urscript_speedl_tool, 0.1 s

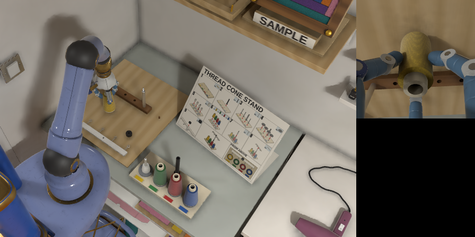R -245 1330 1086, 0 100 1, -34 -1 94, 39, tips 0 -27 146, 23 13 146, -25 15 146. Base. Camera 1439, 3 80 59, 100 -4 0

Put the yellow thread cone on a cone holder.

speedl(in_tool([-0.028, -0.192, -0.092, 0.00, 0.00, 0.00]), a=5)
rq_move(212)
set_thumb([0.000, 0.000, 0.000])
set_index([0.000, 0.000, 0.000])
set_middle([0.000, 0.000, 0.000])
set_base([0.000, 0.000, 0.00])
